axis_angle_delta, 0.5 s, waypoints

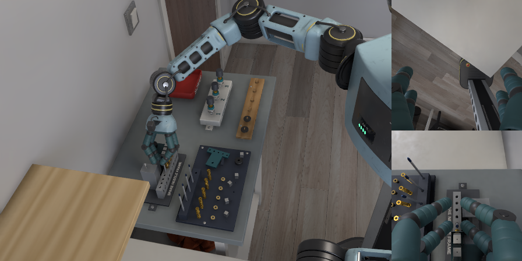R 548 -353 118, 33 47 -82, 82 -57 0, 10, tips 19 -14 131, 19 13 131, -19 13 131, -19 -13 131. L 443 260 285, 0 0 -100, 0 -100 0, 112, tips 19 66 131, 19 -66 131, -19 -66 131, -19 66 131. Base. Camera 628 460 1072, -16 -66 -73, -93 35 -11

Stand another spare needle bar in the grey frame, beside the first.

right position: -4.0 3.6 3.2; gripper: 1.7; thumb: 0.0 -0.3 0.0; index: 0.0 0.4 0.0; middle: 0.0 0.4 0.0; ring: 0.0 -0.4 0.0
left position: 0.0 0.0 0.0; rotation: -0.49 -0.83 0.26 0.1
base: 0.0 0.0 0.0
